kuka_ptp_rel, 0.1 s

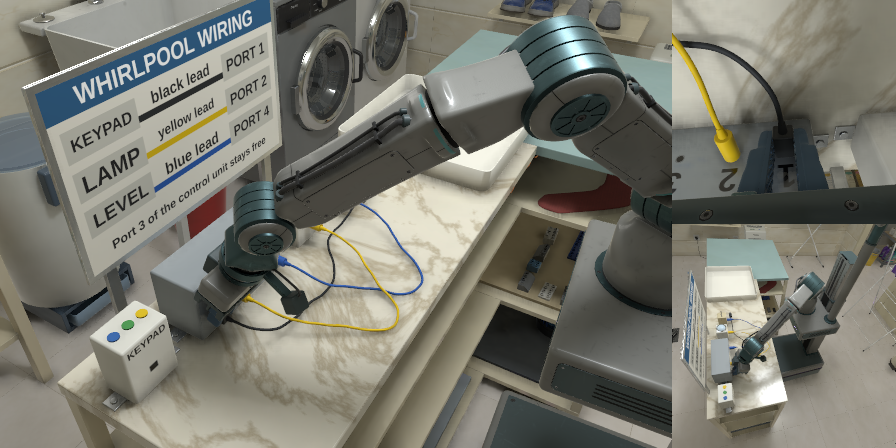R joints -59 48 -28 84 6 34 41, 602 381 48, 42 -2 -91, 6 100 0, 16. Torso joints 484. Base. Camera 171 845 665, 37 -71 -60, -89 -47 0

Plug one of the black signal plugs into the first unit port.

PTP_REL {A1 0.03, A2 0.07, A3 0.02, A4 -0.10, A5 0.01, A6 0.05, A7 0.00}
GRIP(30.0)
SET_base({forward -0.3, left 0.0, turn_left 0.03})
